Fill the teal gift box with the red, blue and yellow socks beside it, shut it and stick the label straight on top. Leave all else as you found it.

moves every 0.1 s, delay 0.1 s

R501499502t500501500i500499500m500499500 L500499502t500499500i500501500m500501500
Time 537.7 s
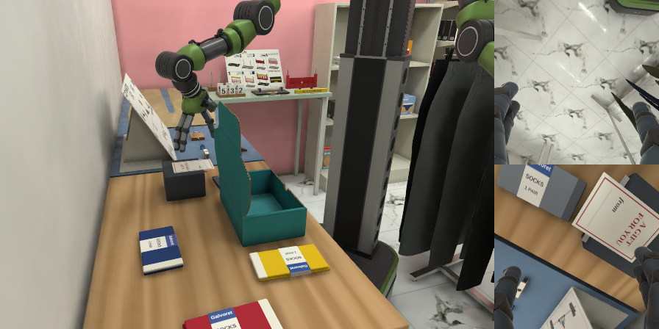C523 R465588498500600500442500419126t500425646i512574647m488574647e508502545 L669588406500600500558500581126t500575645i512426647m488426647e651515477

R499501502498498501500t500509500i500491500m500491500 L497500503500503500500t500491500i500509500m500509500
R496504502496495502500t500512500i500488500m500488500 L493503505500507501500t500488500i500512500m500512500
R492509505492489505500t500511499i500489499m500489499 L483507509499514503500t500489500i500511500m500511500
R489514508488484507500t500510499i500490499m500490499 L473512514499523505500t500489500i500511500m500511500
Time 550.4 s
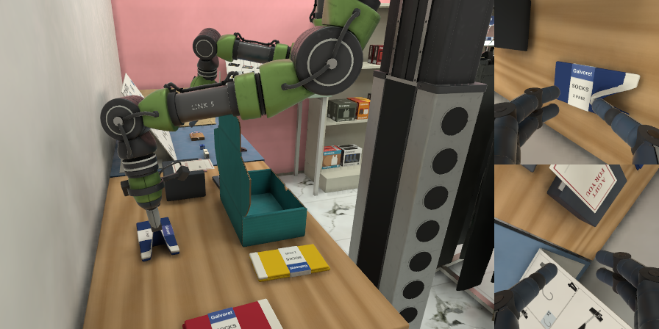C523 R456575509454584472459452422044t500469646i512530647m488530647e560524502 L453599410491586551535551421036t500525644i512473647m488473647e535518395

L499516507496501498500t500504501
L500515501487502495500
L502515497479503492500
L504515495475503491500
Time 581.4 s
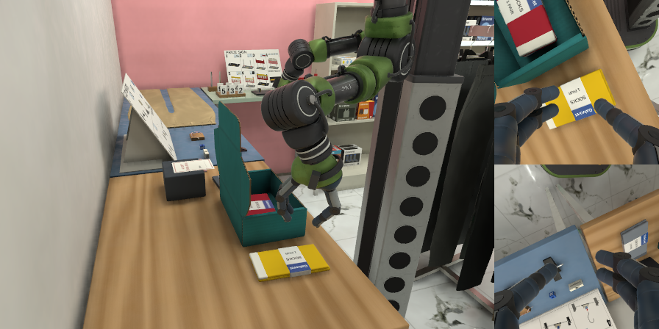C523 R527584549466591476504476403044t500469646i512530647m488530647e629505550 L533594398487597522596518478040t500529645i512472646m488472647e580523452

L526509501502464505500
L521507504502471504500
L514505504502479503500
L508503503501488502500
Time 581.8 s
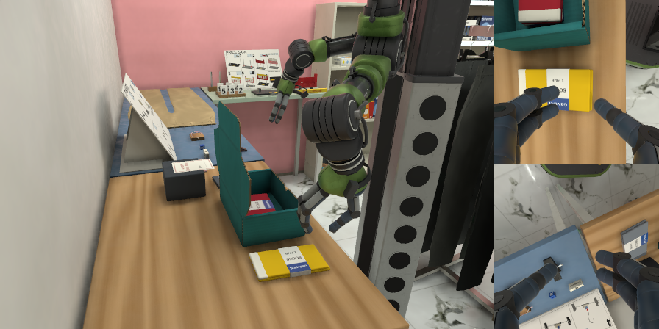C523 R527584549466591476504476403044t500469646i512530647m488530647e629505550 L541598397474595516596523518040t500529645i512472646m488472647e578522459

L504501502500494501500
hold
L501500500
hold
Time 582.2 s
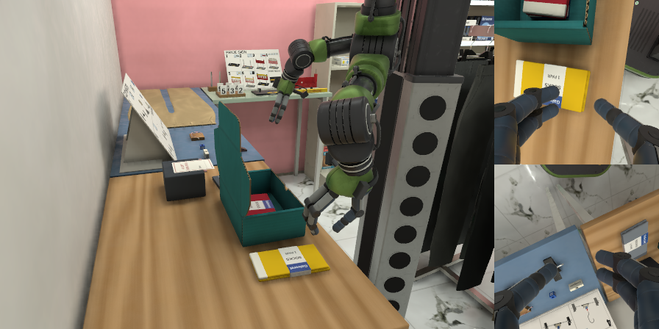C523 R527584549466591476504476403044t500469646i512530647m488530647e629505550 L543598398471595513593524529040t500529645i512472646m488472647e577521461

hold
L500510500
L500521500
L500534500501500499500
L500540500
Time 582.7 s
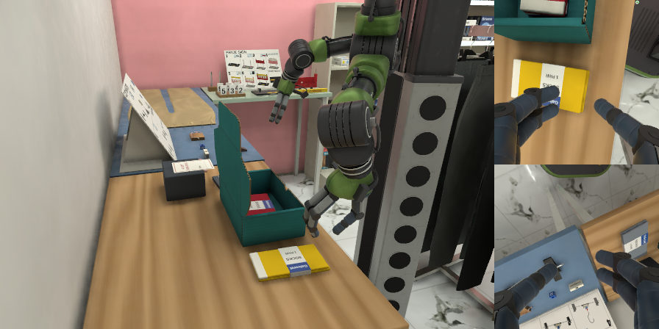C523 R527584549466591476504476403044t500469646i512530647m488530647e629505550 L543601398471595513593524529040t500529645i512472646m488472647e577521461

L498536500
L495527499
L490515497
L487507497
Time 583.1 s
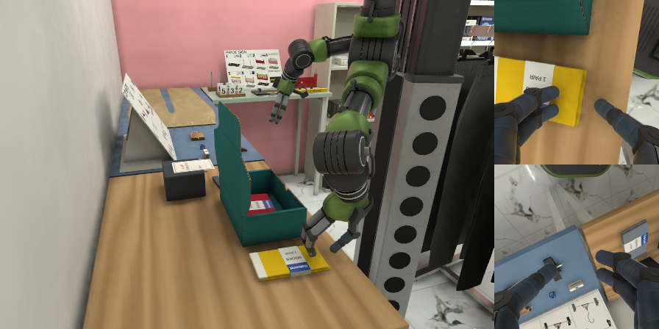C523 R527584549466591476504476403044t500469646i512530647m488530647e629505550 L543612397472595514593523529040t500529645i512472646m488472647e575523457

L485501496
L484498496500500501500
L485494496500500503500m500496502
L486489496499500504500
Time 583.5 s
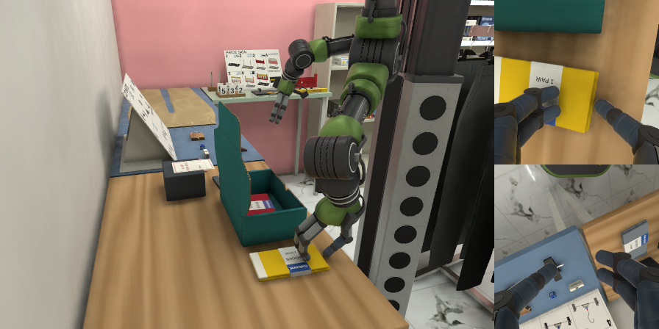C523 R527584549466591476504475403044t500469646i512530647m488530647e629505550 L539613396472595514593523529039t500529645i512472646m488474646e575523454

L487484496498499506500m500499500
L486480497498498507500
L485479496498498508500
L483480495498498509500
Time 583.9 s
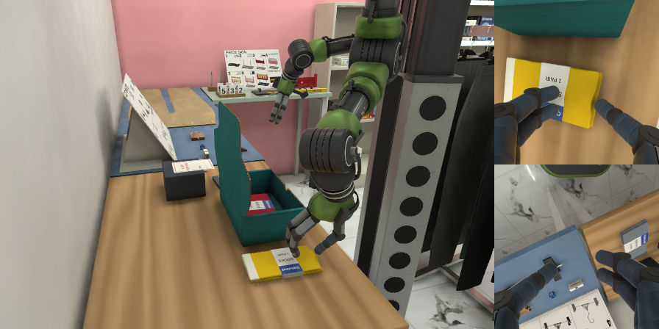C523 R527584549466591476504476403044t500469646i512530647m488530647e629505550 L534609395467594512591529529040t500529645i512472646m488472647e576523454

L481482494498498509500
L479484494498498510500
L477486494498498510500
L476488494497498511500
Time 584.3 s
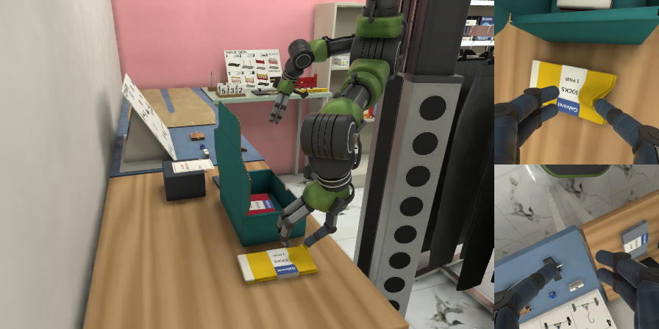C523 R527584549466591476504476403044t500469646i512530647m488530647e629505550 L528603393458590509587538530040t500529645i512472646m488472647e576523455

L476493494497498511500
L476498494497498511500
L479505494498498508500
L484512496499499504500t500504501
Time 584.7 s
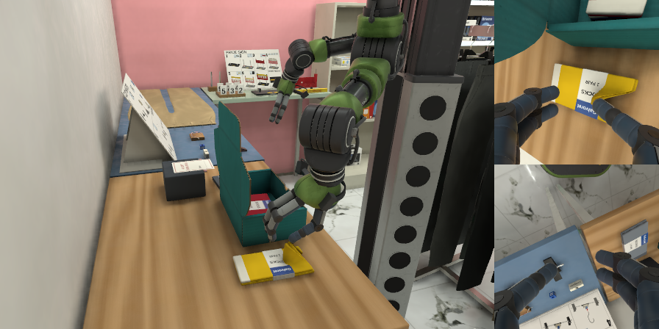C523 R527584549465591476504475403044t500469646i512530647m488530647e629505550 L520600392448585506582548531037t500526644i512472646m488472647e577523455

L492515498502501496500t500502501
L499516500504503487500
L504516502506505479500
L506515502506506475500
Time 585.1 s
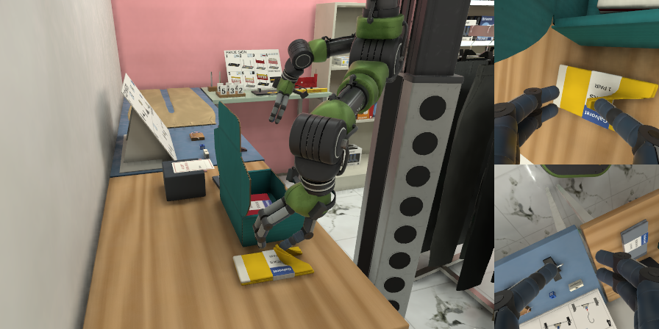C523 R527584549466591476504476403044t500469646i512530647m488530647e629505550 L517604391449586507583547531040t500529646i512472646m488472647e575524451

L505513502506505476500
L504510501505504480500
L502506501503503487500
hold
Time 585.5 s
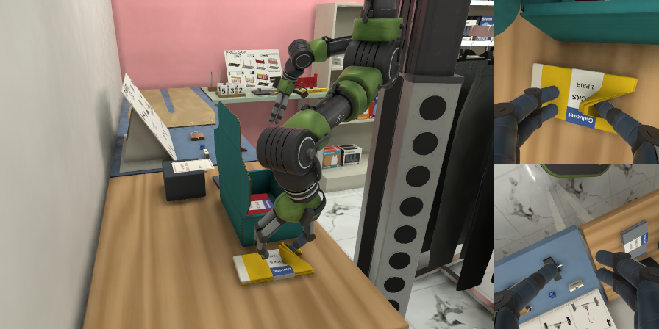C523 R527584549466591476504476403044t500469646i512530647m488530647e629505550 L519609391473595515593523528040t500529646i512472646m488472647e570525441

hold
L501500501500500499500
hold
hold
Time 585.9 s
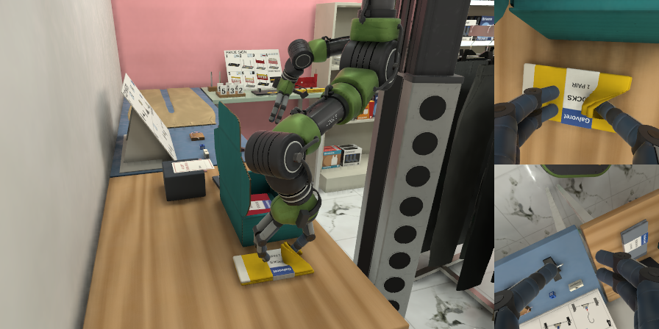C523 R527584549466591476504476403044t500469646i512530647m488530647e629505550 L519609392479596516595517527040t500529646i512472646m488472647e568525439

hold
Lt500494500i500505500m500505500
L501500500
L502500500500500499500t500494500i500505500m500505500
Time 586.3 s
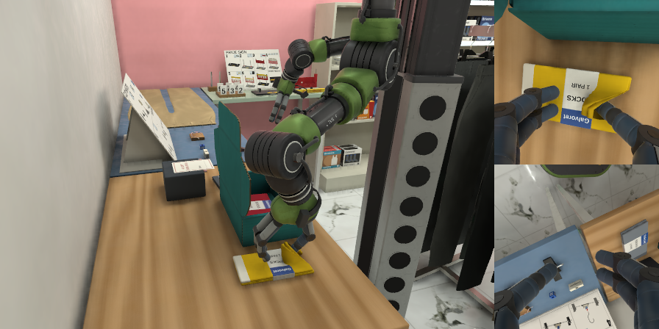C523 R527584549466591476504476403044t500469646i512530647m488530647e629505550 L519609392479596516595516527038t500528646i512473646m488472647e568525439

L504500501t500494500i500505500m500505500
L504500501t500494500i500505500m500505500
L504501501501500499500t500494499i500505500m500505500
L503501501t500494499i500505500m500505500
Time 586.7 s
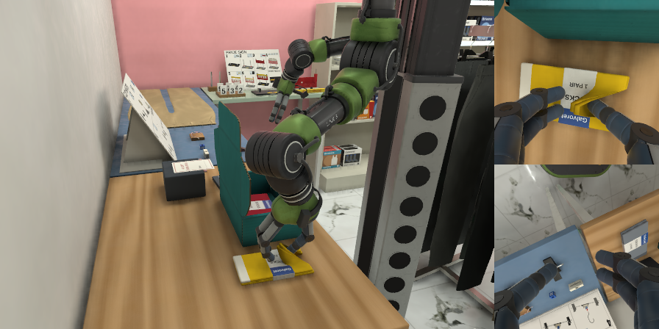C523 R527584549466591476504476403044t500469646i512530647m488530647e629505550 L520610392480597516595516527024t500520646i512479646m488479647e568525439

L503501501501501499500t500494500i500505500m500505500
L503500501500501499500i500505500m500505500
L504500501t500501500i500502500m500505500
L503500501500500499500i500500499m500505500
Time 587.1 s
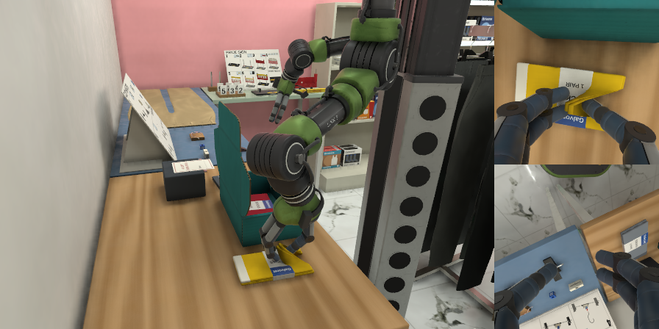C523 R527584549466591476504476403044t500469646i512530647m488530647e629505550 L521610392481597517595514527013t500514646i512484647m488485647e568525439

L503498501t500497499i500502500m500501500
L502489501499500502500t500491498i500505499m500502499
L501477501498500506500t500487496i500508498m500505498
L500462501496500513500i500508497m500507497
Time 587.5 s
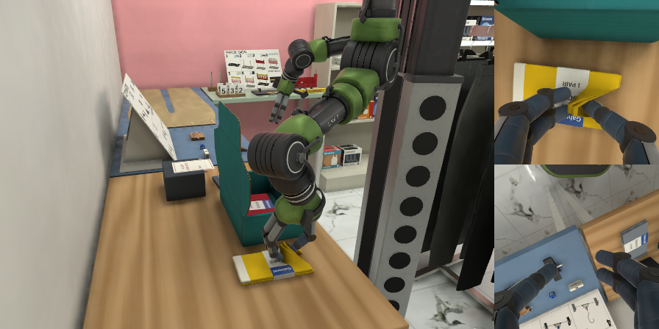C523 R527584549466591476504476403044t500469646i512530647m488530647e629505550 L522609392481597517595514527010t500513645i512485647m488486647e569525440

L500449501494500519500t500490496i500509497m500509497
L500439501492500526500
L500434500491500530500
L499439500491500529500
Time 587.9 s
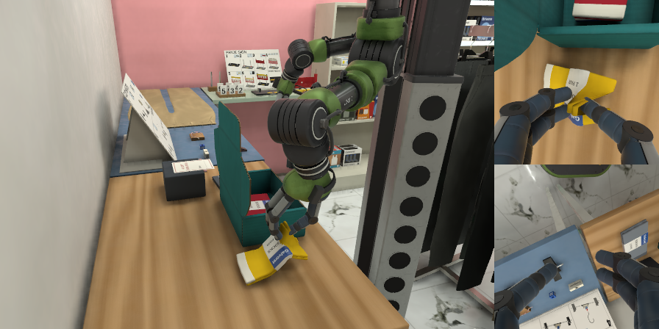C523 R527584549466591476504476403044t500469646i512530647m488530647e629505550 L521595392464593512591532526008t500512645i512486646m488487647e576524450

L499450500492500524500
L499468500495500516500
L499484499497500508500
hold
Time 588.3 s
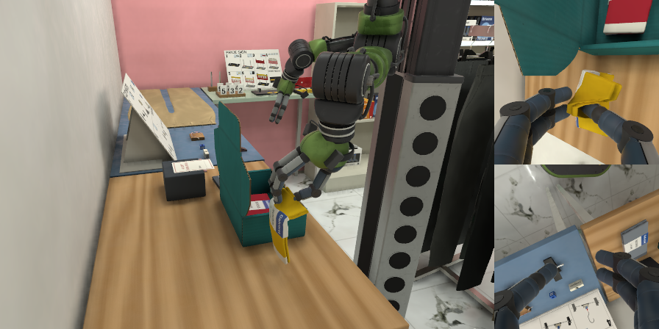C523 R527584549466591476504476403044t500469646i512530647m488530647e629505551 L521578392440580504579558522008t500512645i512486646m488487647e579521463

hold
hold
hold
L501498499499504499500
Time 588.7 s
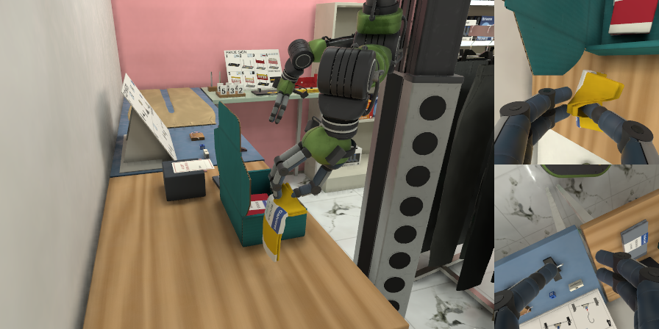C523 R527584549466591476504476403044t500469646i512530647m488530647e629505550 L520577392438578503577560521008t500512645i512486646m488487647e579520464

L503496498498510497500
L504493496496519495500
L506490494495527492500
L507488493494533490500
